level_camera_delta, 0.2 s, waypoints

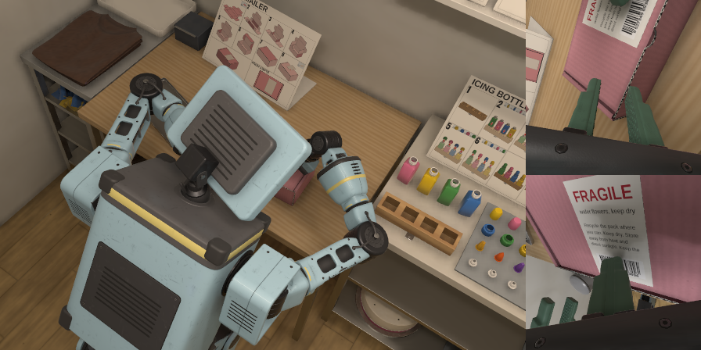R 149 1342 999, -56 81 17, 70 57 -42, 0. L 33 1313 989, 45 70 56, -25 70 -67, 27. Base. Camera 1445, 6 81 58, 100 -7 0

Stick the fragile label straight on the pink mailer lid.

R496510492500500500500 L461489537478490503506 B500500500
